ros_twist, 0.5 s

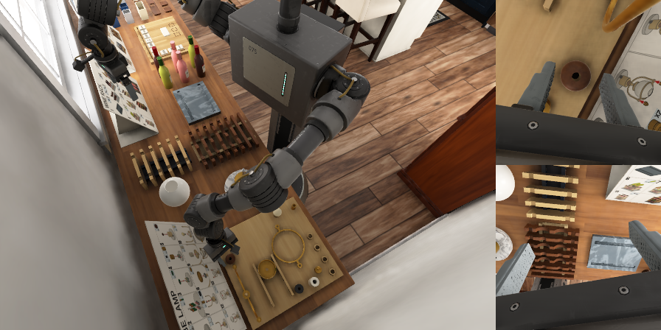R 483 -345 418, 0 0 -100, 0 -100 0, 110. L 595 261 57, 3 41 -91, 100 -7 0, 52. Base. Camera 678 430 1079, -36 -33 -87, -69 72 0

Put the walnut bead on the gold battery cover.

right_twist: {linear: {x: 0.000, y: 0.000, z: 0.000}, angular: {x: 0.00, y: 0.00, z: 0.00}}
right_gripper: {position: 0.110}
left_twist: {linear: {x: 0.000, y: 0.001, z: -0.043}, angular: {x: 0.00, y: 0.00, z: 0.00}}
left_gripper: {position: 0.052}
cmd_vel: {linear: {x: 0.000, y: 0.000}, angular: {z: 0.000}}
